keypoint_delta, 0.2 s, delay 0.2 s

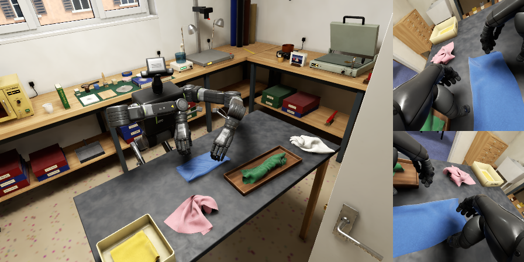R -90 720 956, 17 98 -3, -11 -1 -99, 62, tips 15 8 125, 21 85 126, 4 85 125, -12 86 122, -28 88 110. L 50 721 910, -14 99 9, 56 0 83, 62, tips 15 -8 124, 21 -85 126, 4 -85 125, -12 -86 121, -28 -87 110. Base. Camera 823, -4 54 84, 100 8 0

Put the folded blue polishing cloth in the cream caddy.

R512509521520501488490497485t500500500i500499500m500499500r500500500l500500500 L481509489511499495483496532t500500500i500500500m500500500r500500500 B500500500
